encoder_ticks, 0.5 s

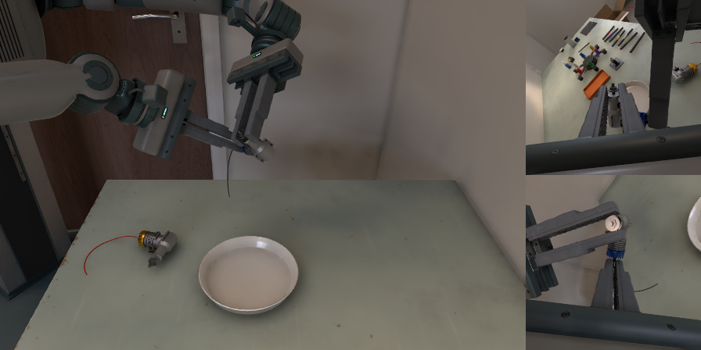R joints 92 24 -100 103 -124 31 110, 686 123 151, 43 71 -56, 4 -63 -78, 3. L joints 80 46 -78 94 117 -37 -70, 732 88 198, 33 -84 -44, -87 -9 -48, 17. Torso joints 625. Camera 1088 -371 516, -48 68 -56, 82 58 0
3096,2318,915,3219,638,2401,3303,3,2957,2570,1156,3112,3375,1627,1247,17,625

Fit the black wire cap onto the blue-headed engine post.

3090,2321,924,3229,619,2411,3314,0,2958,2572,1153,3114,3376,1624,1255,0,625
